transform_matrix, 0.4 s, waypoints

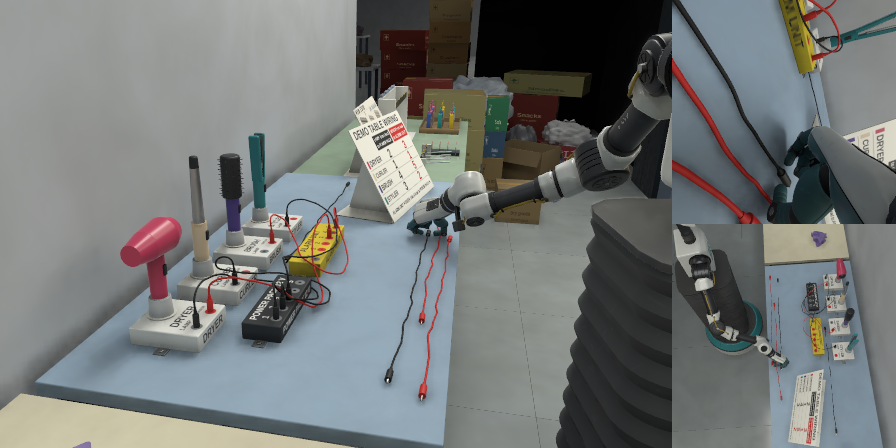R 336 -705 803, -11 -55 -83, 98 -20 0, 15, tips 17 25 106, 18 65 107, 6 44 73, -10 40 65, -21 39 59. Base. Camera 525 799 1379, 4 -94 -34, -100 -5 0
matrix: 0.161 0.981 -0.110 0.336 0.812 -0.195 -0.549 -0.705 -0.560 -0.001 -0.828 0.803; gripper: 0.015; thumb: 0.017 0.025 0.106; index: 0.018 0.065 0.107; middle: 0.006 0.044 0.073; ring: -0.010 0.040 0.065; little: -0.021 0.039 0.059
base: 0.000 0.000 0.000

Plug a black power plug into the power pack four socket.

matrix: 0.158 0.981 -0.110 0.336 0.814 -0.193 -0.549 -0.705 -0.560 -0.002 -0.829 0.798; gripper: 0.009; thumb: 0.018 0.030 0.105; index: 0.018 0.061 0.106; little: -0.021 0.039 0.058
